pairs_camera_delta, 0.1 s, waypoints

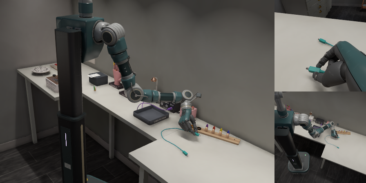R 317 226 1507, 46 88 -12, -66 25 -71, 2, tips 15 33 125, 16 57 126, 6 44 67, -9 40 59, -21 40 54. Base. Camera 823, 4 -92 -38

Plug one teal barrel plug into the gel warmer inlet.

position x=-13 y=-14 z=+4 rotation rx=+0.2 ry=-5.3 rz=-2.2 grip=-2 thumb thumb_x=+1 thumb_y=+9 thumb_z=-3 index index_x=+1 index_y=-9 index_z=-3 middle middle_x=+0 middle_y=+0 middle_z=+0 ring ring_x=+0 ring_y=+0 ring_z=+0 little little_x=+0 little_y=+0 little_z=+0 | base forward=+0 left=+0 turn_left=+0.0
